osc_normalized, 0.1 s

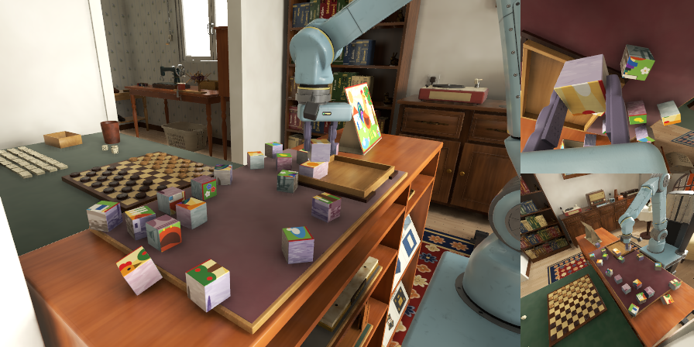R 450 48 132, 0 1 -100, 76 65 1, 39. Base. Camera 123 633 309, 58 -74 -34, -78 -62 0

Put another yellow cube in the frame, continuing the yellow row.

[0.062, -0.165, -0.016, -0.002, -0.004, -0.178, 0.20, 0.000, 0.000, 0.000]
